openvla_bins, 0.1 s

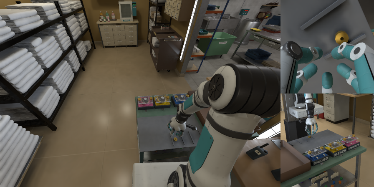R 251 273 792, -1 72 70, -99 10 -11, 33, tips 0 -25 146, 23 -8 146, 14 19 147, -15 20 147, -24 -8 147. Base. Camera 1673, 0 -72 -70

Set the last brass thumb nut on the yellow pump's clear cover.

131 136 123 128 129 128 54 128 128 128 128 128 128 128 128 128 128 128 128 128 128 128 128 128 128
